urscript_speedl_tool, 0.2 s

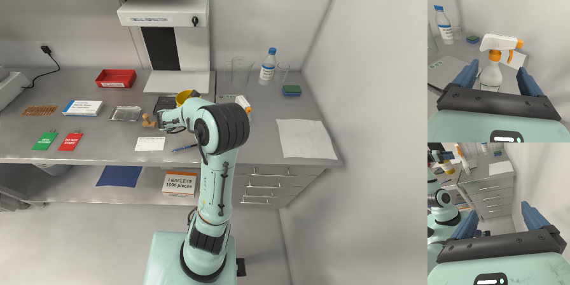R 331 415 -190, 9 42 90, 100 -4 -8, 94. L 50 472 483, 92 21 33, 33 0 -94, 84. Camera 649, 0 80 60, 100 0 0

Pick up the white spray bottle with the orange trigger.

speedl(in_tool([0.000, 0.000, 0.000, 0.00, 0.00, 0.00]), a=5) # right
rq_move(0) # right
speedl(in_tool([-0.001, 0.005, 0.159, 0.04, 0.01, -0.01]), a=5) # left
rq_move(27) # left
